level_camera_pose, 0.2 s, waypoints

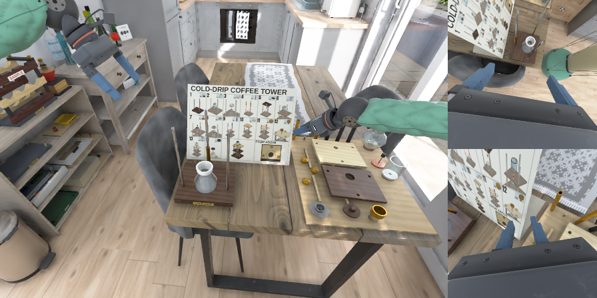R 284 487 665, -45 70 55, 78 0 63, 34. L -267 265 568, 53 85 -5, -10 -1 -100, 110. Base. Camera 643, 0 66 75, 100 0 0
R571622416455570555578500563034 L433566392553585495490499400110 B500500500

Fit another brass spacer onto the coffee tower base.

R580623426460571559583500556034
